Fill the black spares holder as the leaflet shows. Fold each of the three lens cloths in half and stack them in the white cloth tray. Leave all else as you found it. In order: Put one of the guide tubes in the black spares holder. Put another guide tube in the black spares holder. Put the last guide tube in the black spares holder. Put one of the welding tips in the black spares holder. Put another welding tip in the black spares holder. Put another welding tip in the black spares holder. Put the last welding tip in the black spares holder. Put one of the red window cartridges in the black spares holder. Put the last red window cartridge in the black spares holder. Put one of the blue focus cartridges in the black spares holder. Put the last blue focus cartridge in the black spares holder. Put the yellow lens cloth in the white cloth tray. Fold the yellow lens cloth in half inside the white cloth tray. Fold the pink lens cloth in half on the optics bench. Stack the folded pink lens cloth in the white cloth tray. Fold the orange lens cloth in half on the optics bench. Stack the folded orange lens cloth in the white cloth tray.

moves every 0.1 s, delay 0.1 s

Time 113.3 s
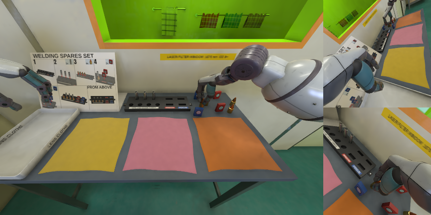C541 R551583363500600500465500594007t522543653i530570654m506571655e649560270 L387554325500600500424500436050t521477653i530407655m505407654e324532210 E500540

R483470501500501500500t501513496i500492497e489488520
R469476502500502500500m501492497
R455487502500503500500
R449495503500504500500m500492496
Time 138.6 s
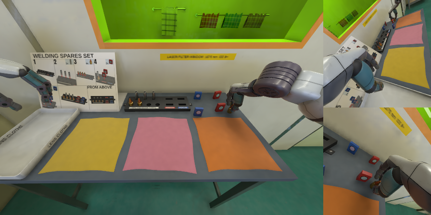C541 R589589357512599507519490598023t521536653i530581654m506580655e662546247 L387554325500600500424500436050t521477653i530407655m505407654e324532210 E500540

Rt500504500i500496500m500495500
Ri500496500m500495500
Rt500504500i500496500m500495500
Rt500499500i500496500m500495500
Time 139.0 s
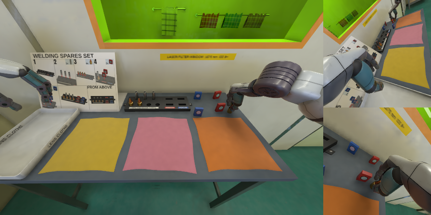C541 R589589357512599507519490598014t521540653i530576654m506574655e662546247 L387554325500600500424500436050t521477653i530407655m505407654e324532210 E500540

Ri500495500m500495500
Ri500495500m500500499
Ri500495500
Rt500501500i500499500m500499500
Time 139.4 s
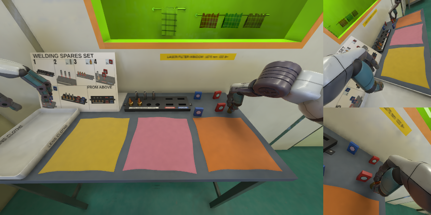C541 R589589357512599507519490598011t521539653i530571655m506571654e662546247 L387554325500600500424500436050t521477653i530407655m505407654e324532210 E500540

Rt501506499i500498499m500497500
Rt501507498m500496499
Rt501507499i500496499
Rt500506499i500496499m500496499
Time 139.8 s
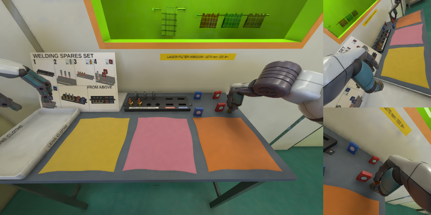C541 R589589357512599507519490598009t522541653i530570655m506570655e662546247 L387554325500600500424500436050t521477653i530407655m505407654e324532210 E500540

Rt500507498i500495498
Rt500508498i500494498m500495499
Rt501509498m500495498
R500500500
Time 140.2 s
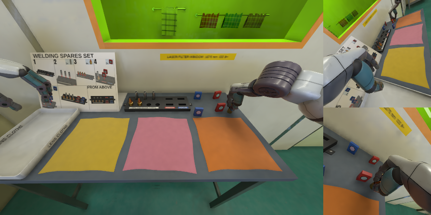C541 R589589357512599507519490598007t521541653i530569654m506569655e662546247 L387554325500600500424500436050t521477653i530407655m505407654e324532210 E500540

R500497500
R500492500
R500485500
R500479500
